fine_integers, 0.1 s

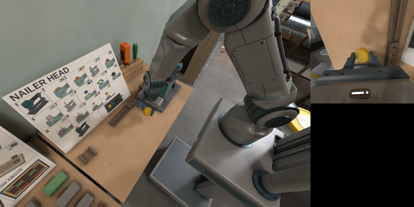R 433 98 53, 0 1 -100, 100 6 0, 43. Base. Camera 253 453 650, 24 -56 -79, -81 -57 16
43342,9834,5297,-21460,-22858,-47,4310,0,0,0

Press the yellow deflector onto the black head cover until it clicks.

43309,9570,10579,-21348,-22964,-26,3729,1,9,-3
